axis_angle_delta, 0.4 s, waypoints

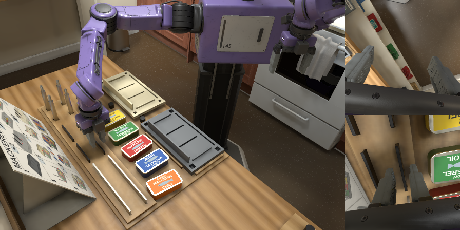R 471 -537 48, 0 0 -100, -61 79 0, 26. L 345 97 258, 0 0 -100, 0 100 0, 94. Base. Camera 1132 -341 757, -74 6 -67, 4 100 4

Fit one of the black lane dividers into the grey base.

right position: 0.0 0.0 -1.6; rotation: 0.08 -0.97 0.22 0.1
left position: 0.0 0.0 0.0
base: 0.0 0.0 0.0
